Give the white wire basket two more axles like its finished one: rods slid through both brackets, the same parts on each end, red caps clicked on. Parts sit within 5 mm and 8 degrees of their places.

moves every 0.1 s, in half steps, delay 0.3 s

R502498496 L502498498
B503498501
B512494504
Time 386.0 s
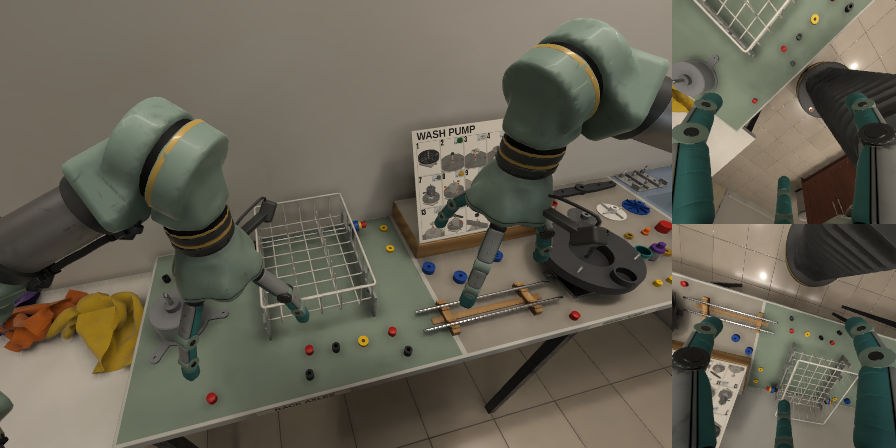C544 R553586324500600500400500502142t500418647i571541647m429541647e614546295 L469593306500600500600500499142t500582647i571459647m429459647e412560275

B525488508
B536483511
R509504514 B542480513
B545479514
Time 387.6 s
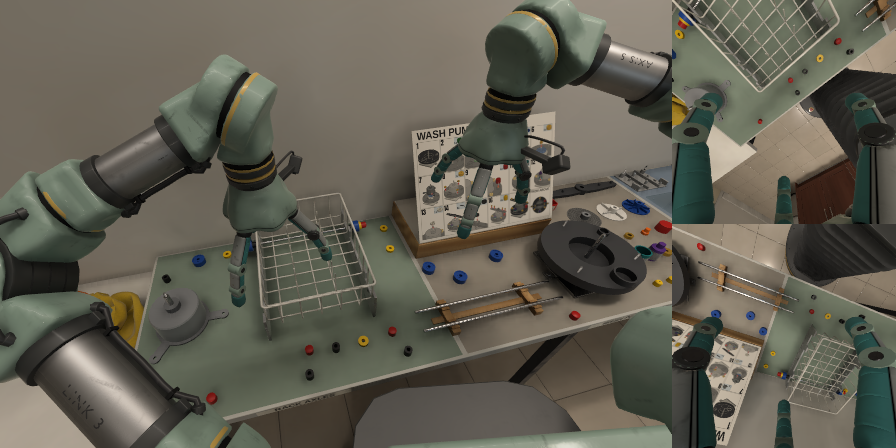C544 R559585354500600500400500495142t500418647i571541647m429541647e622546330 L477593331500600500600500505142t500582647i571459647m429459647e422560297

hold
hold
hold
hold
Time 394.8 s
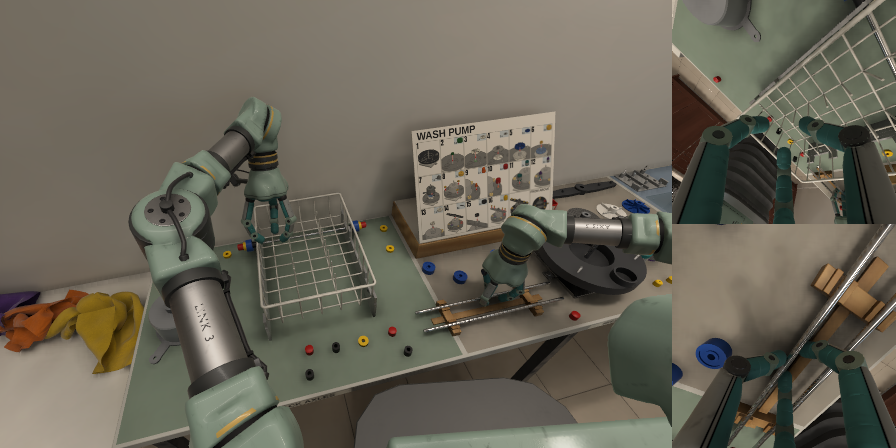C544 R598672364500600500522500403023t500495645i523515647m478515647e656594328 L465625375502594466496534594040t500528647i524486647m476486647e446574327

R486478495
R469474491
R451476491
R442474498500500502500
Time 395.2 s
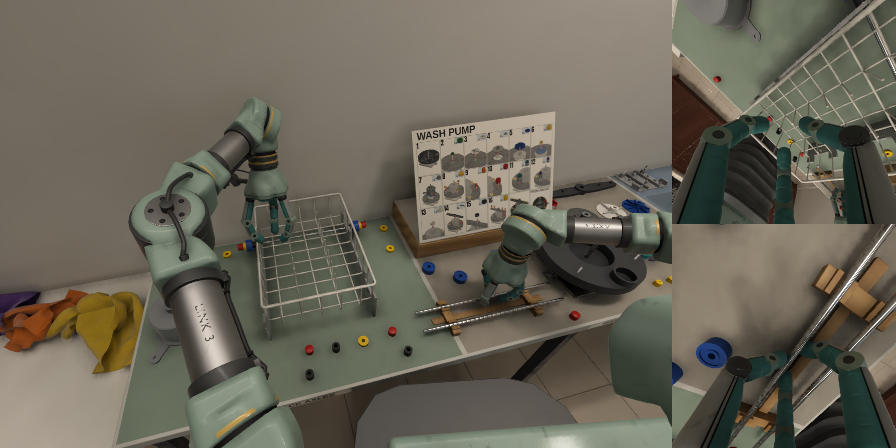C544 R598672364500600500522500403024t500495645i523515647m477515647e656594328 L465625375502594466496534594040t500528647i524486647m476486647e446574327

R441470512500500504500
R447460531
R453454544502500504500
R462460542502500496500
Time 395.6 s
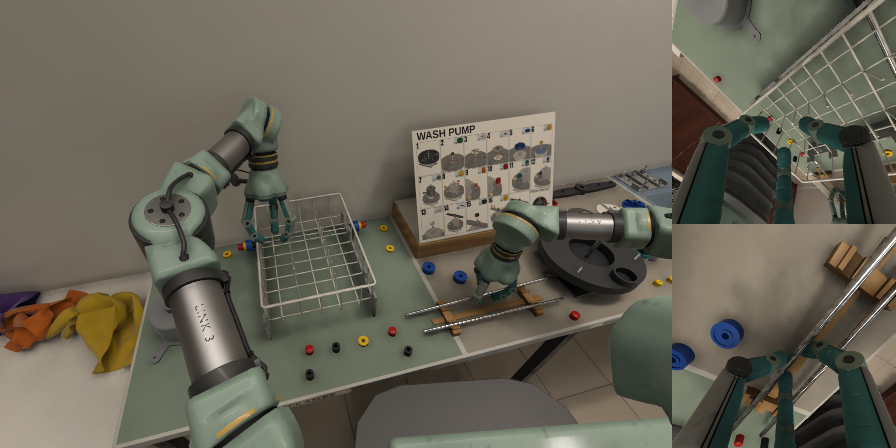C544 R591668364500600500522500403023t500496645i523515647m477516647e652592331 L465625375502594466496534594040t500528647i524486647m476486647e446574327

R464470535503500488500
R462474534504500480500
R458474538507500475500
R452474539506500477500
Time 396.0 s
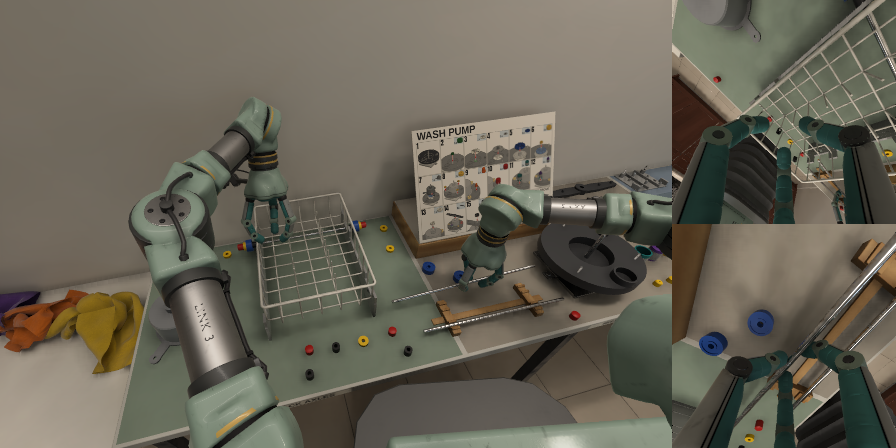C544 R583662370499600500522500402023t500496645i523515647m477516647e645590335 L465625375502594466496534594040t500528647i524486647m476486647e446574327

R446478533506500480500
R448486517
R453494503
R468498497
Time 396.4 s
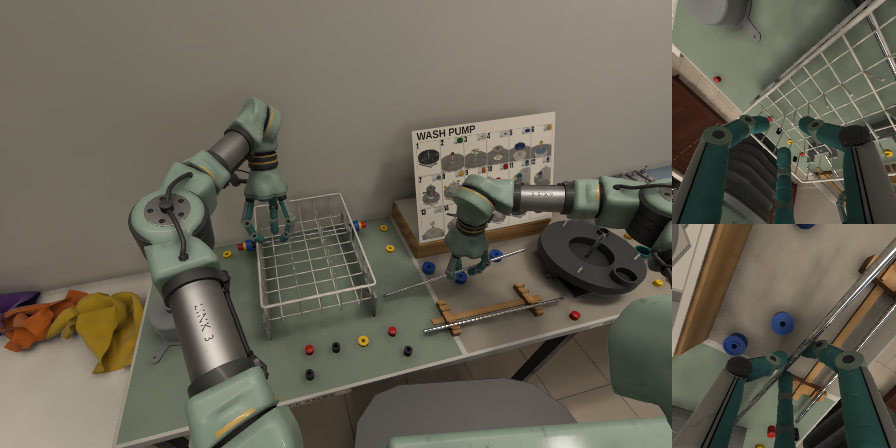C544 R577659376512599503522500403023t500496645i523515647m477516647e633585340 L465625375502594466496534594040t500528647i524486647m476486647e446574327

R484500494
hold
hold
hold
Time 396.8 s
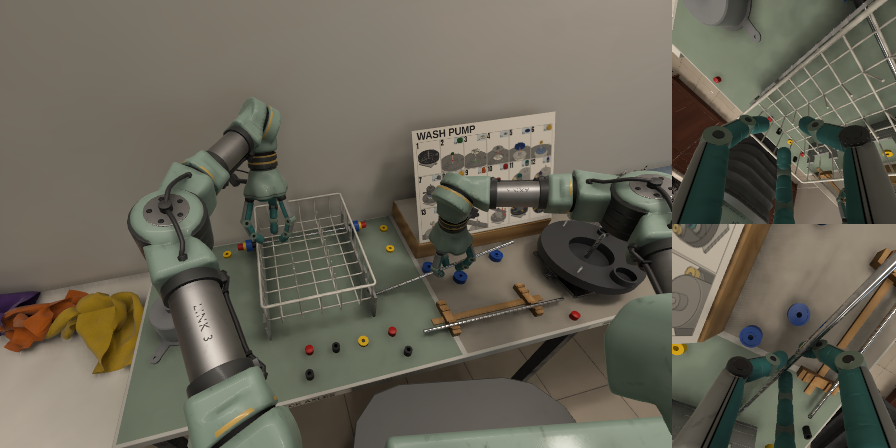C544 R570658378515599504522500403023t500496645i523514647m477516647e623583343 L465625375502594466496534594040t500528647i524486647m476486647e446574327

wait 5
R494488497498500504500
R488480497497498506500
R486478497497498508500
R486484495
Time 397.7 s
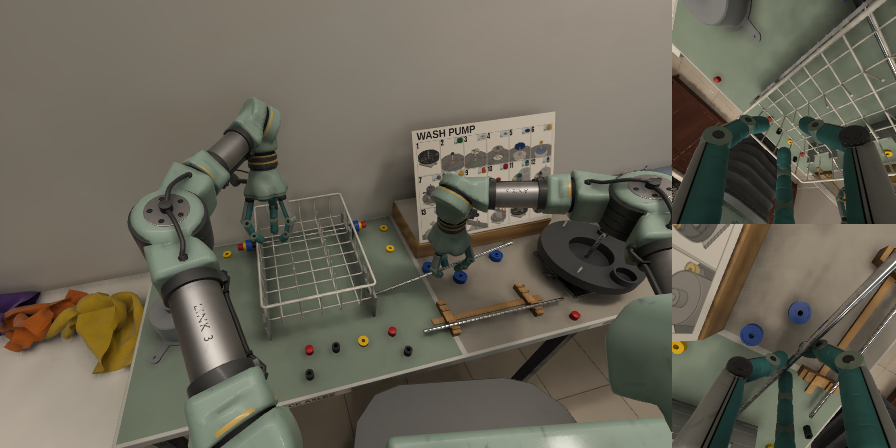C544 R570658377515599504522501403023t500496645i523514647m477516647e622583344 L465625375502594466496534594040t500528647i524486647m476486647e446574327

hold
hold
R498494496
R498494496
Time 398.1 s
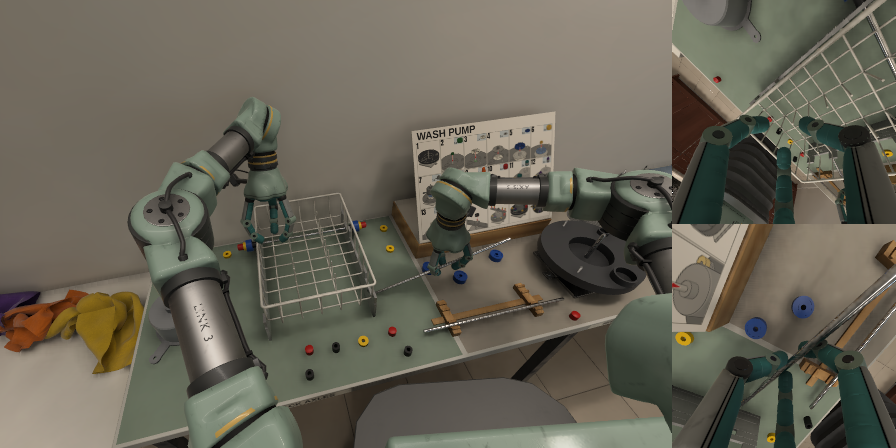C544 R568656377512599503523500403023t500497644i523514647m477516647e622583343 L465625375502594466496534594040t500528647i524486647m476486647e446574327

hold
R498494496
R498494498
R496494498
R494496497
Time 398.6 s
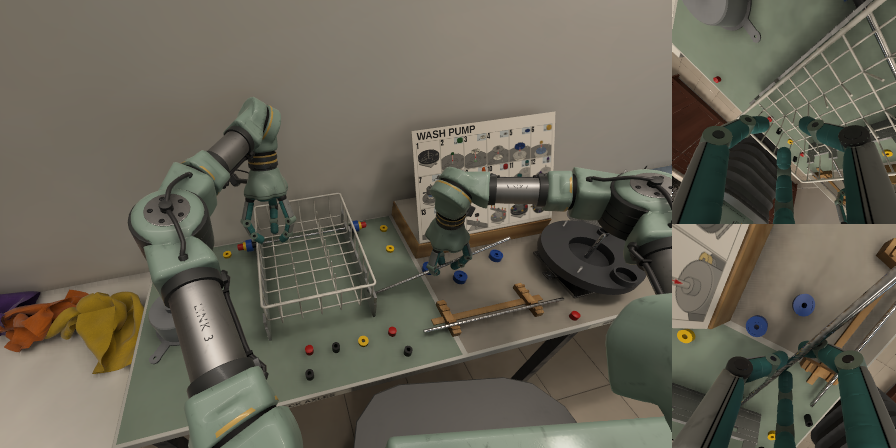C544 R567656377512599503523500403023t500497644i523514647m477515647e622582344 L465625375502594466496534594040t500528647i524486647m476486647e446574327

R492498495
R490500495
R487502493
R485502492
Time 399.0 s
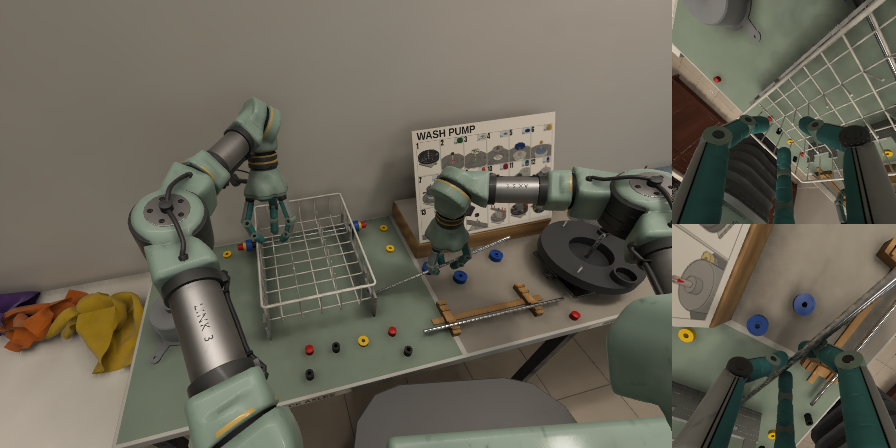C544 R567655377512599503523500403023t500497644i523514647m477515647e621582344 L465625375502594466496534594040t500528647i524486647m476486647e446574327

R485502492
R488502495
hold
hold
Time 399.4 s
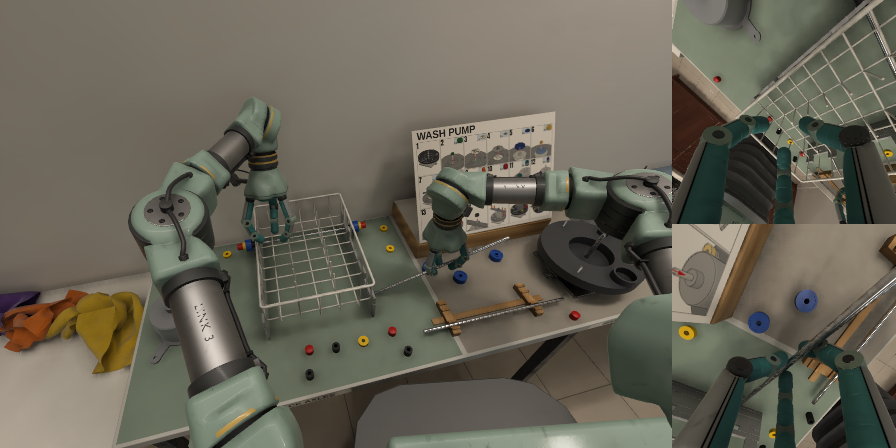C544 R565656376511599503523500403023t500497644i524514647m478515647e620583344 L465625375502594466496534594040t500528647i524486647m476486647e446574327

hold
hold
R493494491500496500500
R483492486500496502500
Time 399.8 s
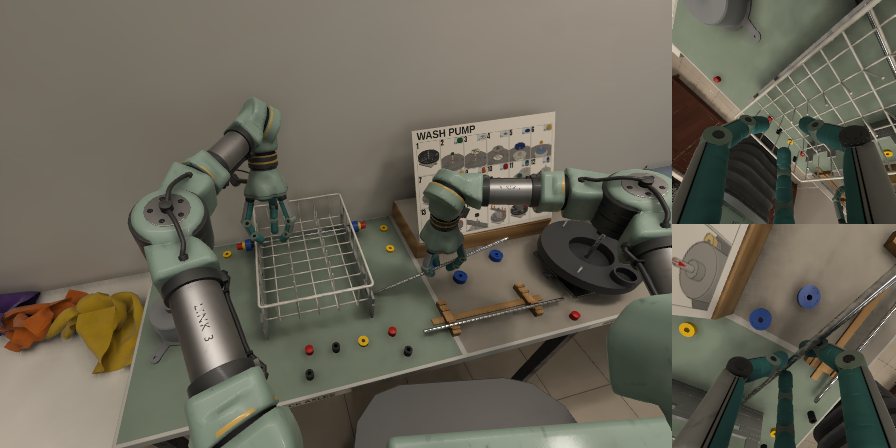C544 R564656376511599503523500403023t500497644i524514648m478515647e619583344 L465625375502594466496534594040t500528647i524486647m476486647e446574327

R474498483500496504500
R463508484497498508500
R457520486497498512500
R453526487496498518500
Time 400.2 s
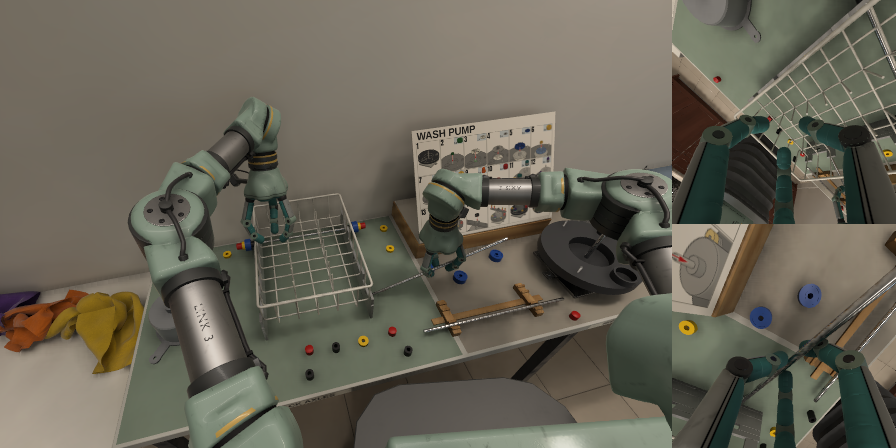C544 R563656376511599503524500403023t500497644i524514648m478515647e619583344 L465625375502594466496534594040t500528647i524486647m476486647e446574327

R449528487496498522500i497496499
R447528485496500524500t500502499
R447526487496500524500t500501500
R449520487496500522500
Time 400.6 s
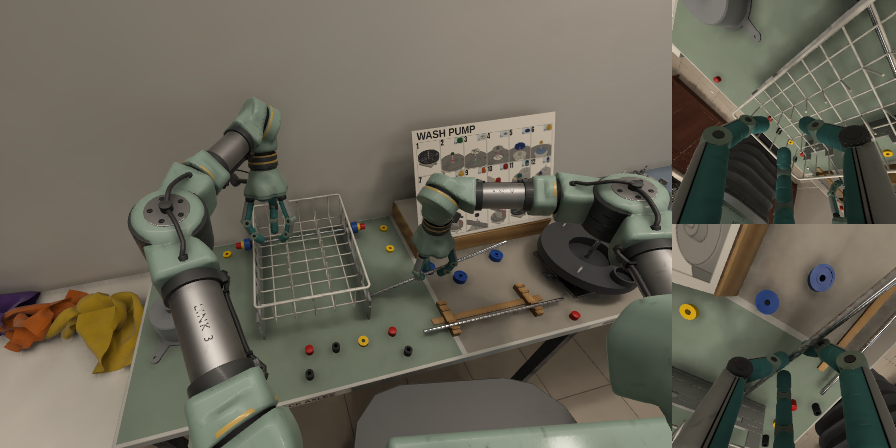C544 R556658374506600501525500403023t500498644i525516648m477513647e617586345 L465625375502594466496534594040t500528647i524486647m476486647e446574327

R463512490
hold
hold
hold
